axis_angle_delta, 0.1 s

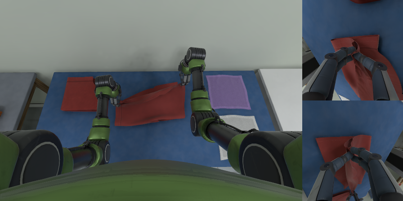R 565 -203 940, -38 0 -92, -89 -26 37, 0, tips 0 -7 144, 12 3 146, -12 2 146. L 451 219 868, -38 0 -92, 89 -25 -37, 0, tips 0 10 144, 12 -2 147, -12 -3 146. Base. Head 0 66. Camera 94 0 1735, 40 0 -91, 0 -100 0

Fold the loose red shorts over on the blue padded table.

right position: 2.3 0.4 -2.2; rotation: 0.00 1.00 0.01 2.0; thumb: 0.0 2.6 -1.6; index: 0.0 -2.3 -1.3; middle: 0.0 -2.0 -1.2
left position: 0.7 0.1 -0.8; rotation: 0.00 1.00 0.00 3.7; thumb: 0.0 -2.5 -1.4; index: 0.0 2.3 -1.4; middle: 0.0 2.2 -1.2
base: 0.0 0.0 0.0
head: -0.1 0.0
